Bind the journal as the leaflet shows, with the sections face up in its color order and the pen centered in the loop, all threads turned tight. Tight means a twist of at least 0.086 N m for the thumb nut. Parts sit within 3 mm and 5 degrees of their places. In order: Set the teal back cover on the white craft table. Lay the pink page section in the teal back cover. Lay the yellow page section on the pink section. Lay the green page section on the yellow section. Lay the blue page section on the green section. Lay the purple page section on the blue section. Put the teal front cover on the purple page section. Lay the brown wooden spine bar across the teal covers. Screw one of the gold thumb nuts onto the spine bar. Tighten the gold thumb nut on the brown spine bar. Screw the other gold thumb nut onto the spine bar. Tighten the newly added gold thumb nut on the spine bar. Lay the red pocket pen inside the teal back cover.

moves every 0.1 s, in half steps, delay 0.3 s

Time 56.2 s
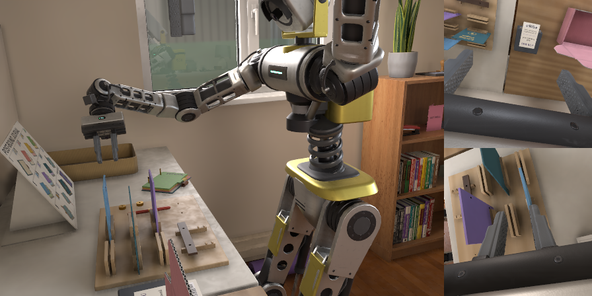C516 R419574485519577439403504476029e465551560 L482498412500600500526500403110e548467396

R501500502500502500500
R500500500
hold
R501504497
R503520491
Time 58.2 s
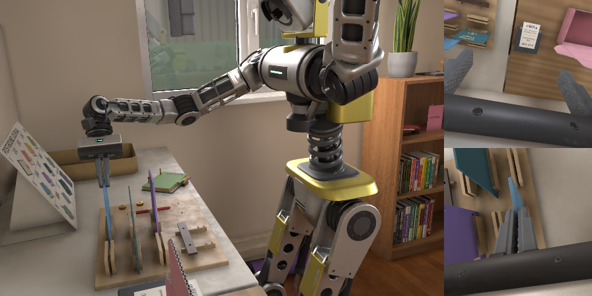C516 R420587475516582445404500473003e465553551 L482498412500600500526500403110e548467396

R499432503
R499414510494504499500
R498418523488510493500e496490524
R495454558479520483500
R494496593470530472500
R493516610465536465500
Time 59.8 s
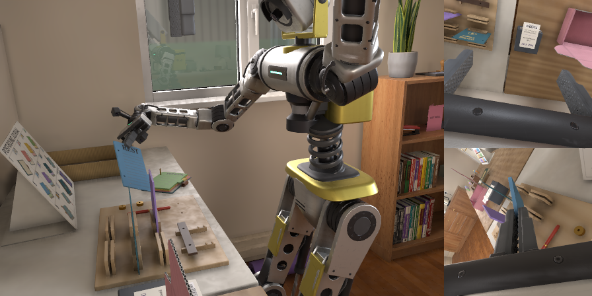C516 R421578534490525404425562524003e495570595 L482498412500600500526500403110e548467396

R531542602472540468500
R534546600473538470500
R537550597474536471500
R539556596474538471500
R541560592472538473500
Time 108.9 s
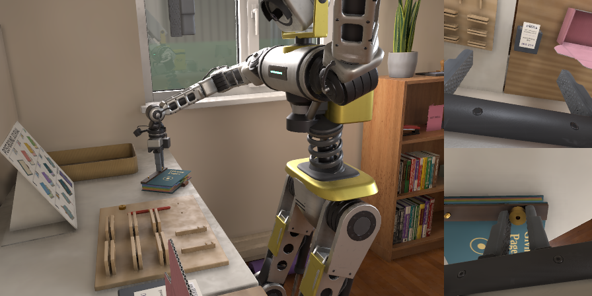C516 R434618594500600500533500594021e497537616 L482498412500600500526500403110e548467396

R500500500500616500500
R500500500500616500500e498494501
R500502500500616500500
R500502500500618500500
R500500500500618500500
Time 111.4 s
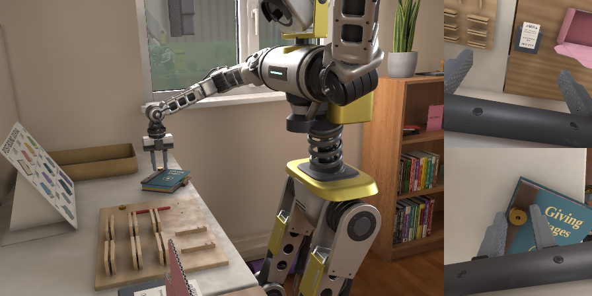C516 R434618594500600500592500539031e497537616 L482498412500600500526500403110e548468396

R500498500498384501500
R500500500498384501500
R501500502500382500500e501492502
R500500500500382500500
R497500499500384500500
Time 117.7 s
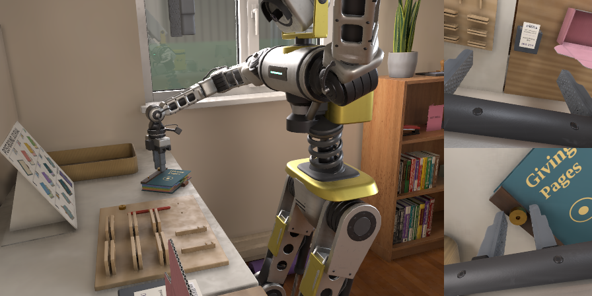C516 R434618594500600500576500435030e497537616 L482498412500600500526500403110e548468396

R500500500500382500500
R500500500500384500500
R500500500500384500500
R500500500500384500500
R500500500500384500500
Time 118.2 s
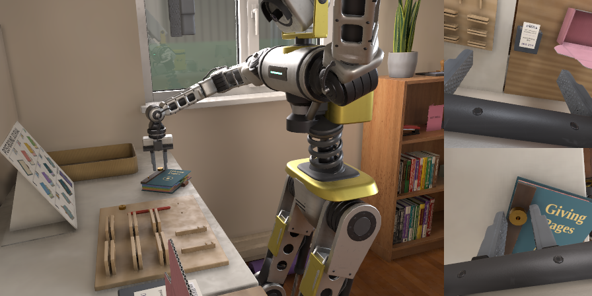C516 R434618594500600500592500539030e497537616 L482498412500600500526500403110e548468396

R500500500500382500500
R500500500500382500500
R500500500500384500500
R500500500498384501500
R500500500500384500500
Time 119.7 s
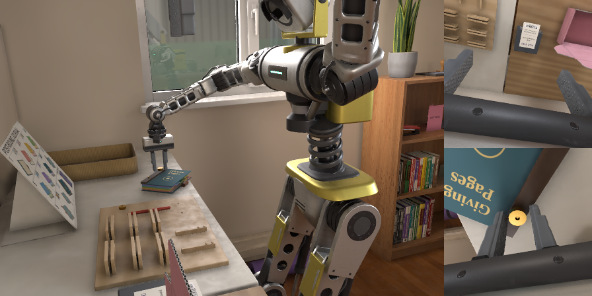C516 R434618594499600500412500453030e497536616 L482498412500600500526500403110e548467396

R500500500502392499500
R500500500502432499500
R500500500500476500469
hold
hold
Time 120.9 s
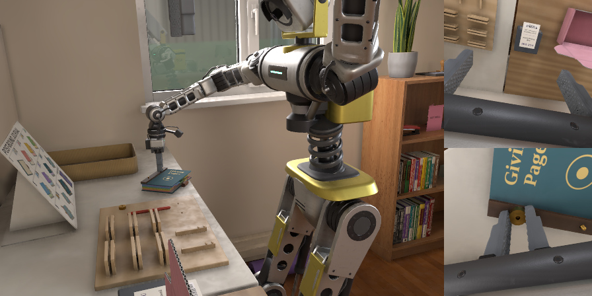C516 R434618594500600500506500400020e497536616 L482498412500600500526500403110e548467396

R500500500500616500500
R500500500500616500500
R500500500500616500500
R500500500500618500500
R500500500500618500500e494494499
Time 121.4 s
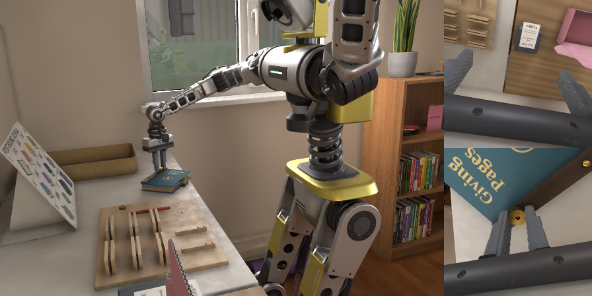C516 R434618594500600500414500449020e497537616 L482498412500600500526500403110e548467396

R500500500500616500500
R500500500500616500500
R500500500500616500500
R500500500500616500500
R500500500500618500500
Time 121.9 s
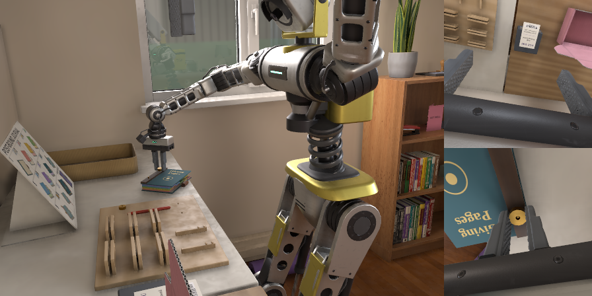C516 R434618594500600500416500555020e497536616 L482498412500600500526500403110e548467396

R500500500500618500500
R500500500500616500500
R500500500500616500500
R500500500500618500500
R500500500500618500500
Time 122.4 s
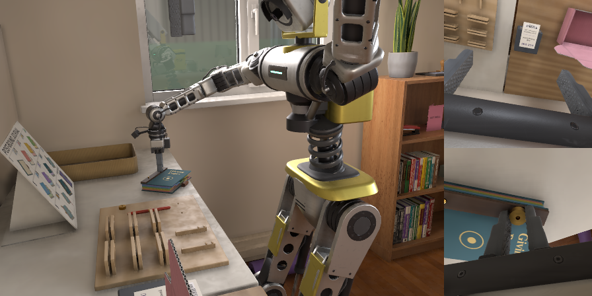C516 R434618594500600500512500599020e497537616 L482498412500600500526500403110e548467396

R500500500500616500500
R500500500500616500500
R500500500500618500500
R500500500500618500500
R501500502500616500500
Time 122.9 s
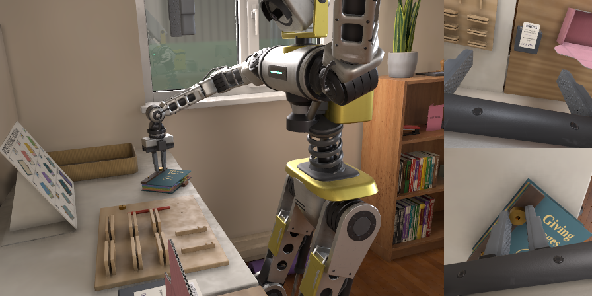C516 R434618594500600500594500533020e497538616 L482498412500600500526500403110e548467396

R501500502500616500500
R500500500500608500500e498494501
R500500500500568500500
R500500500500524500500
hold
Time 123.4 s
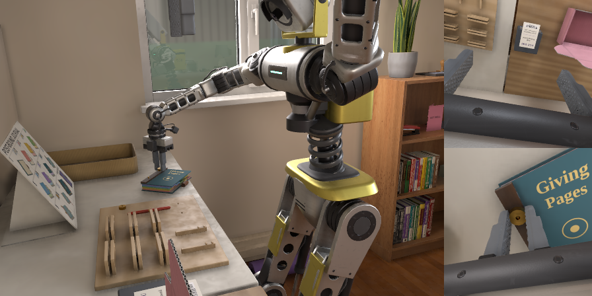C516 R434618594500600500572500431020e497537616 L482498412500600500526500403110e548467396

hold
R500500500500500500511
hold
hold
hold
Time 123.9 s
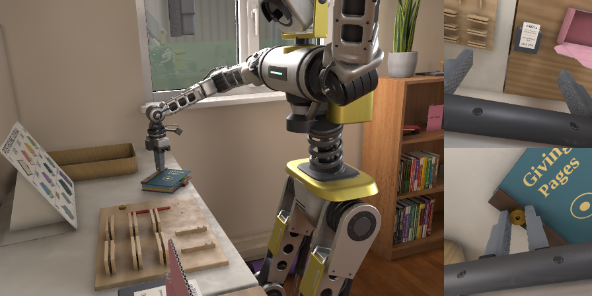C516 R434618594500600500557500418020e497537616 L482498412500600500526500403110e548468396

R500500500500472500500
R500500500500426500500
R500500500500394500500
R500500500500384500500
R500500500500384500500
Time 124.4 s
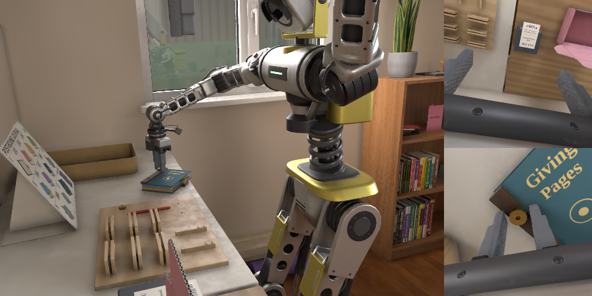C516 R434618594500600500576500435031e497537616 L482498412500600500526500403110e548468396

R500500500500384500500
R500500500500384500500
R500500500500384500500
R500500500500382500500
R500500500500382500500
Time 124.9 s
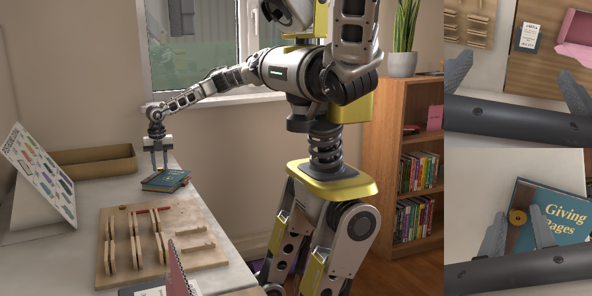C516 R434618594500600500596500529031e497537616 L482498412500600500526500403110e548468396

R500500500500384500500
R500500500500384500500
R500500500500384500500
R500500500498382501500
R500500500498382501500
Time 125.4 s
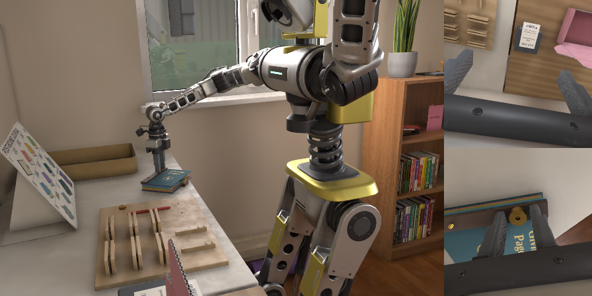C516 R434618594500600500506500600031e497537616 L482498412500600500526500403110e548468396

R500500500500384500500
R500500500500384500500e497492499
R500500500500384500500
R498500501500384500500
R500500500500382500500
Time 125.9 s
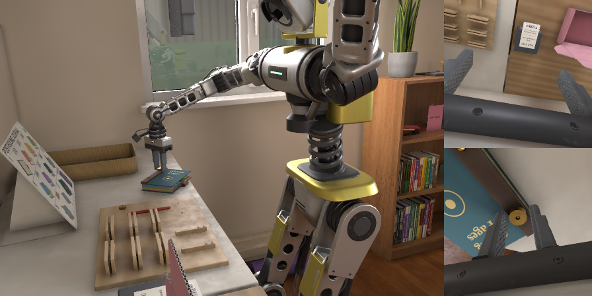C516 R434618594500600500413500549031e497536616 L482498412500600500526500403110e548467396

R500500500500382500500
R500500500500384500500
R500500500500384500500
R500500500500384500500
R500500500500384500500
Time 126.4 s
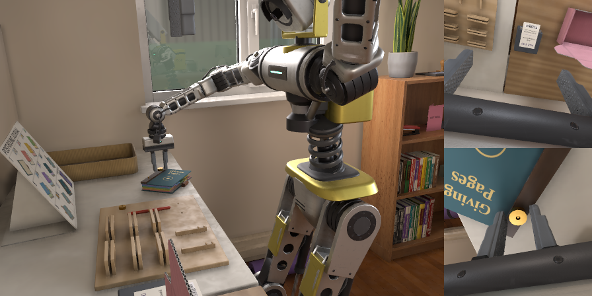C516 R434618594500600500412500453031e497536616 L482498412500600500526500403110e548467396

R500500500500382500500
R500500500500410500500
R500500500500458500500
R500500500500490500469
hold
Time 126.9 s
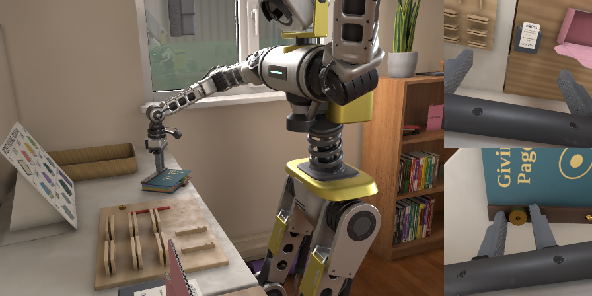C516 R434618594500600500501500400031e497536616 L482498412500600500526500403110e548467396

R500500500500500500500
hold
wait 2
R500502500500550500500
R500504500500600500500
R500506500500614500500
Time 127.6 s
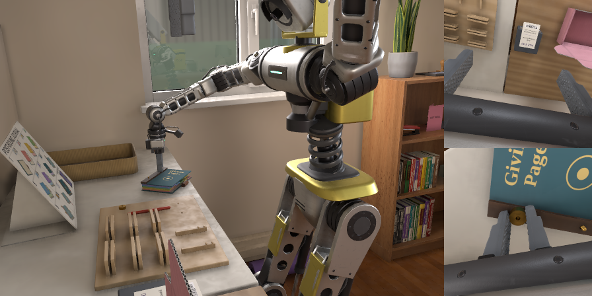C516 R434618594500600500511500401021e497536616 L482498412500600500526500403110e548467396

R500506500500616500500
R500506500500616500500
R500506500500616500500e497498499
R500506500500618500500
R500506500500618500500
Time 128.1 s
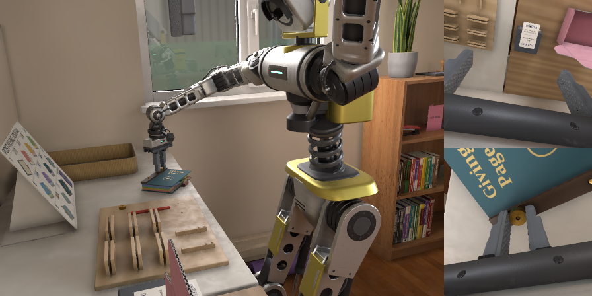C516 R434618594500600500435500424021e497537616 L482498412500600500526500403110e548467396

R500506500500616500500
R500508500500616500500
R500506500500616500500
R500506500500616500500
R500506500500618500500
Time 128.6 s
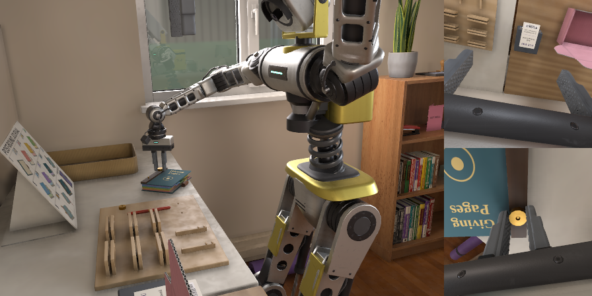C516 R434618594500600500406500534020e497537616 L482498412500600500526500403110e548467396

R500506500500618500500
R500508500500618500500
R500508500500616500500
R500508500500616500500
R500508500500618500500e497498499
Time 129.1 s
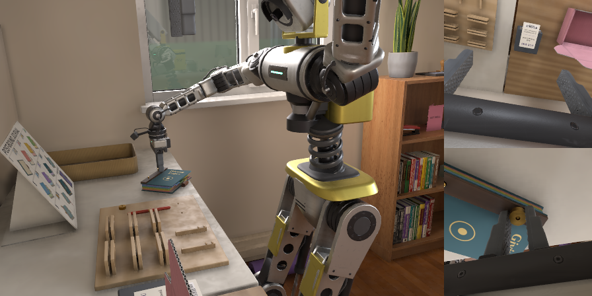C516 R434619594500600500489500599019e497537616 L482498412500600500526500403110e548467396

R500508500500618500500
R500508500500618500500
R500508500500618500500
R500508500500616500500
R500508500500616500500
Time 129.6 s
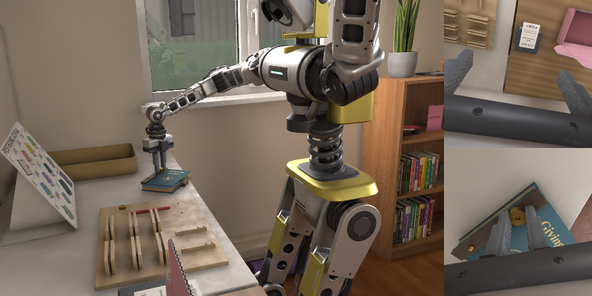C516 R434619594500600500578500563019e497537616 L482498412500600500526500403110e548468396

R500508500499618498500
R500508500499618498500
R500510500500610500500
R500510500500568500500
R500508500500524500500
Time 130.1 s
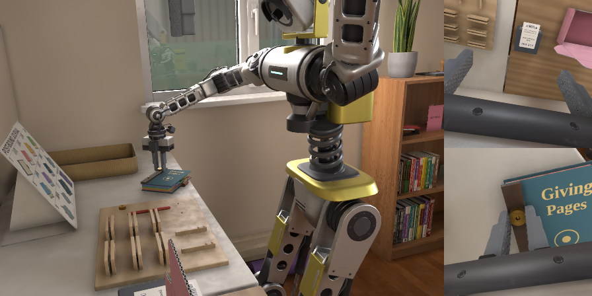C516 R434619594500600500591500458020e497538616 L482498412500600500526500403110e548467396

hold
hold
R500504500
R500500500500500500516
R500498500
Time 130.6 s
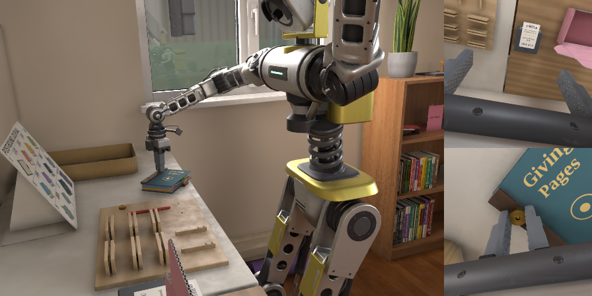C516 R434619594500600500558500418019e498538616 L482498412500600500526500403110e548468396

hold
hold
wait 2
R501500502500456500500
R501500502500412500500
R500500500500398500500
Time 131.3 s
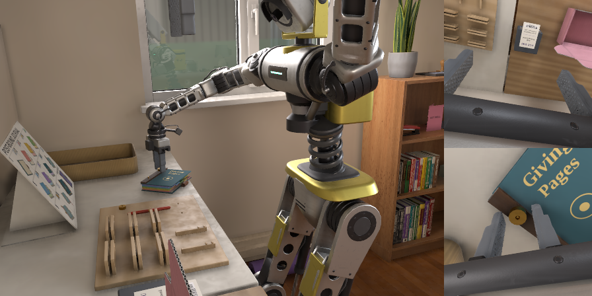C516 R434618594500600500558500418035e498538616 L482498412500600500526500403110e548467396

R500500500500398500500
R500502500500398500500
R500500500500398500500
R500500500501396502500e498490501
R500500500501404502500
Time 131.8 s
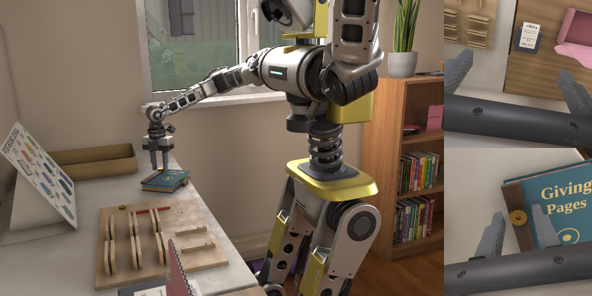C516 R434618594500600500599500486035e498538616 L482498412500600500526500403110e548467396

R499500498500442500500
R499500498500480500464
R500500500500496500500
hold
R500500500
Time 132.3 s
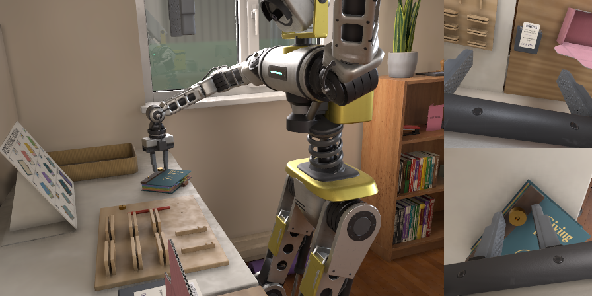C516 R434618594500600500582500557035e497537616 L482498412500600500526500403110e548467396

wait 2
R500506500
R500510500500508500500
R500510500500550500500
R500510500500586500500
R500510500500564500500
R500510500500526500500
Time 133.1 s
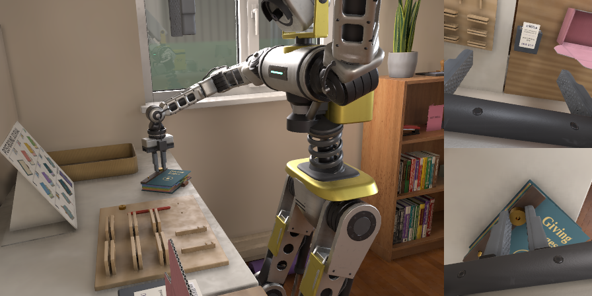C516 R434618594500600500585500552020e497537616 L483498412500600500526500403110e548467396

hold
hold
R500508500500548500500
R500508500500590500500
R500510500500568500500
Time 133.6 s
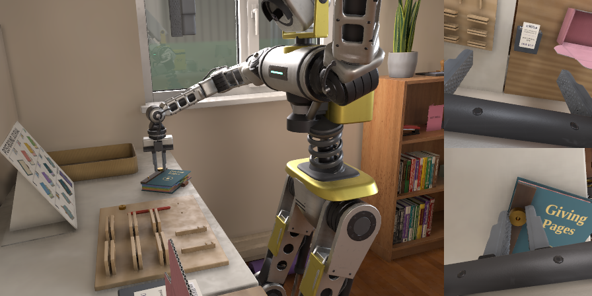C516 R434619594500600500598500518020e497537616 L482498412500600500526500403110e548467396

hold
hold
hold
R500508500499550498500
R500508500499590498500
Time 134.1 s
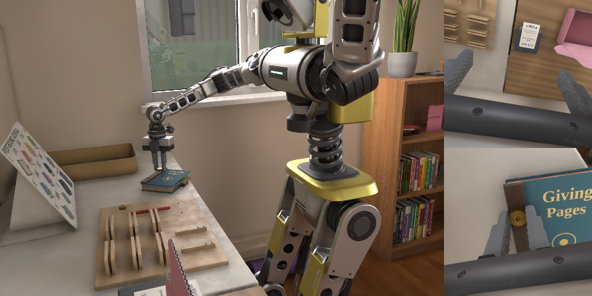C516 R434619594500600500597500475021e497538616 L482498412500600500526500403110e548467396

R501510497500566500500
R502510499
hold
hold
R503504501
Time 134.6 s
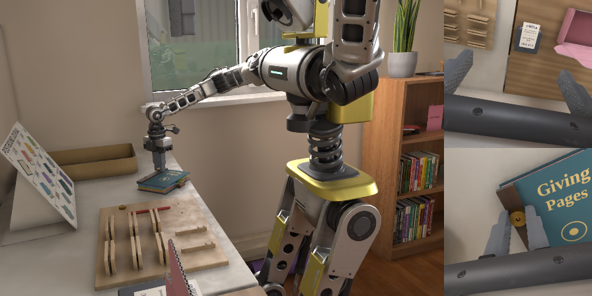C516 R433619594500600500578500437020e497538616 L482498412500600500526500403110e548467396

R503500501502504499516
R503498501
hold
hold
hold
hold
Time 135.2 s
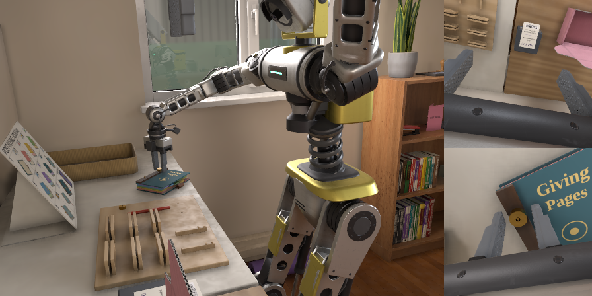C516 R434618594500600500577500436036e498538616 L482498412500600500526500403110e548467396

R499474498500496500500
R498454497500490500500
R495462489498474501500
R492484481499456498503
R487494470499440498500
R481498460500428500500
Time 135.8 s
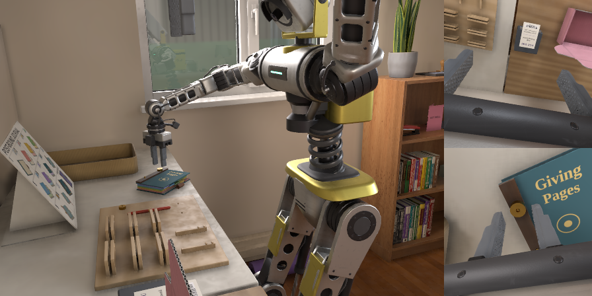C516 R433612593500600500583500444036e498535617 L482498412500600500526500403110e548467396

R477502443501416502500
R471504426500406500500
R465506413500400500500e449522455
R462506405500398500500e446522447
R465504406500400500500e447522441
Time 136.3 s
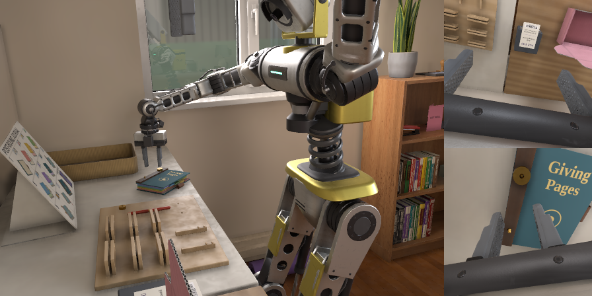C516 R428611580500600500599500513039e491541611 L482498412500600500526500403110e548467396

R469506408500402500500
R471504416499404503500
R477502424498408501500
R484500439500412500500
R490500449500416500500
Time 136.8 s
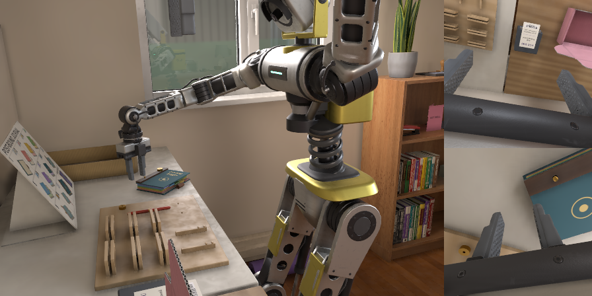C516 R418613555500600500547500588039e477546595 L482498412500600500526500403110e548467396

R497498459498418501500
R502496467498418501500
R507494478500414500500
R510494486500410500500
R512494492500410500500
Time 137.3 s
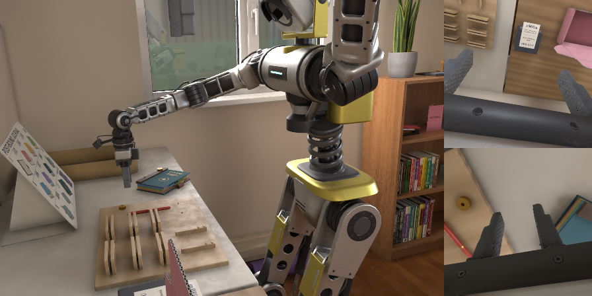C516 R416612541500600500468500595039e471546586 L482498412500600500526500403110e548467396

R513494494500410500500
R508494490500410500500
R503496486498412501500
R501498480500416500500
R498500475500418500500
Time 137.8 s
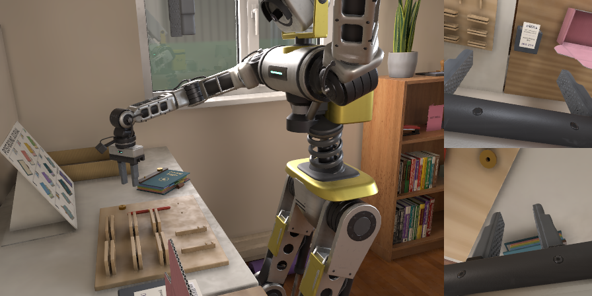C516 R419610538500600500407500537039e471544587 L482498412500600500526500403110e548467396

R491500468500418500500
R488502463500418500500
R486502457500418500500
R486502457500422500500
R489502462500438500500
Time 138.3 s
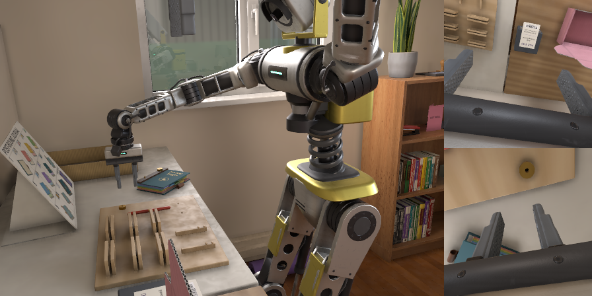C516 R417610531500600500408500460039e468544581 L482498412500600500526500403110e548467396

R491502472500456500500
R496500486500476500500
R499498496500492500500
hold
R500500500
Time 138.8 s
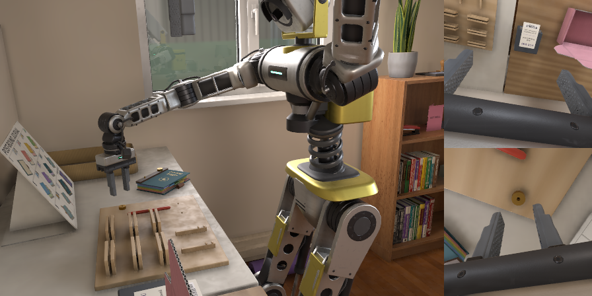C516 R414611522500600500440500420039e464544572 L482498412500600500526500403110e548467396

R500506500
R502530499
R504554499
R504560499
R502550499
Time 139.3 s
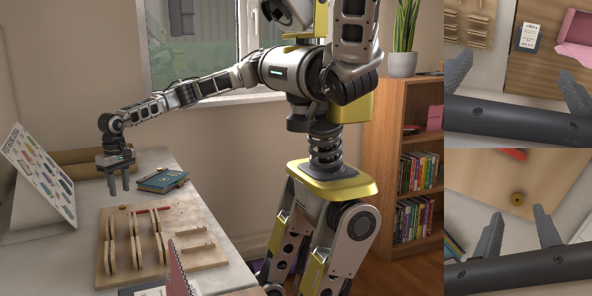C516 R414612522500600500440500420039e464544572 L482498412500600500526500403110e548467396

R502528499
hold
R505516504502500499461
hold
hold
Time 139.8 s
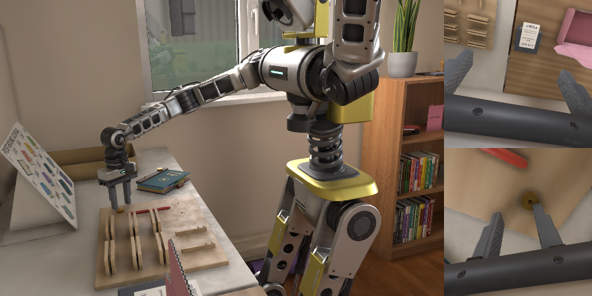C516 R415622521499600499440499420039e465548570 L483498412500600500526500403110e548467396

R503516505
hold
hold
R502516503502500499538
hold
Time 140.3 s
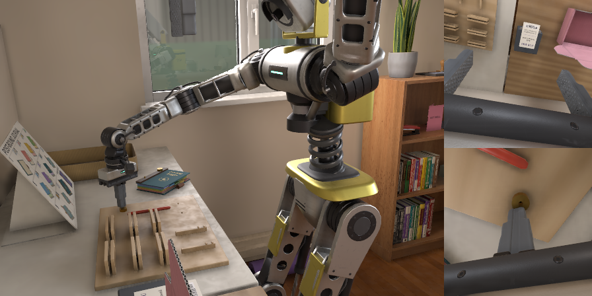C516 R415622521499600499440499420000e465548570 L483498412500600500526500403110e548467396

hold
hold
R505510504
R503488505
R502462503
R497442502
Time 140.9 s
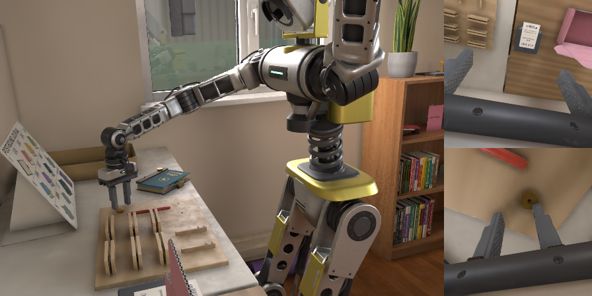C516 R415622521499600499440498420038e465548570 L483498412500600500526500403110e548467396

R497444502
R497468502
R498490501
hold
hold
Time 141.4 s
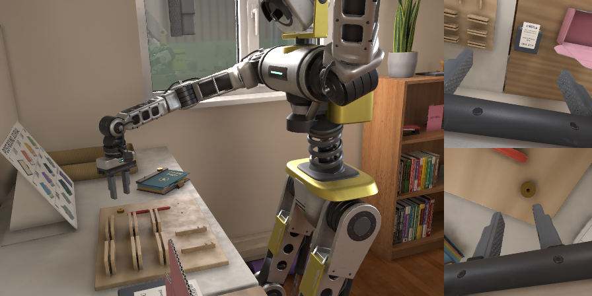C516 R415612522499600500440499420038e465544573 L482498412500600500526500403110e548467396

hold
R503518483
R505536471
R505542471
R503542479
